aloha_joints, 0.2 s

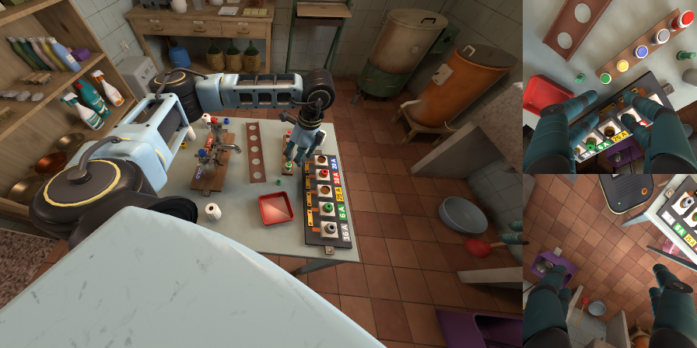R joints 112 77 -90 117 105 -107 -25, 388 -322 254, 0 0 -100, 38 93 0, 112, tips 19 -66 131, 19 66 131, -19 66 131, -19 -66 131. L joints 80 41 -81 103 -97 94 53, 469 141 111, 0 -1 -100, 99 -14 1, 32, tips 19 24 131, 19 -24 131, -19 -24 131, -19 24 131. Torso joints 711. Base. Head 35 57. Camera 111 39 548, 44 31 -84, 57 -82 0
[1.390, 0.716, -1.406, 1.793, -1.696, 1.633, 0.922, 0.29, 0.019, 0.024, 0.131, 0.019, -0.024, 0.131, -0.019, -0.024, 0.131, -0.019, 0.024, 0.131, 1.949, 1.343, -1.566, 2.049, 1.825, -1.859, -0.442, 1.00, 0.019, -0.066, 0.131, 0.019, 0.066, 0.131, -0.019, 0.066, 0.131, -0.019, -0.066, 0.131, 0.711, 0.000, 0.000, 0.000, 0.610, 0.995]

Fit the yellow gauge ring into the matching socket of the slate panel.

[1.406, 0.936, -1.363, 1.938, -1.635, 1.675, 0.771, 0.29, 0.019, 0.025, 0.131, 0.019, -0.024, 0.131, -0.019, -0.024, 0.131, -0.019, 0.024, 0.131, 1.949, 1.342, -1.566, 2.049, 1.824, -1.860, -0.440, 1.00, 0.019, -0.066, 0.131, 0.019, 0.066, 0.131, -0.019, 0.066, 0.131, -0.019, -0.066, 0.131, 0.711, 0.000, 0.000, 0.000, 0.610, 0.995]
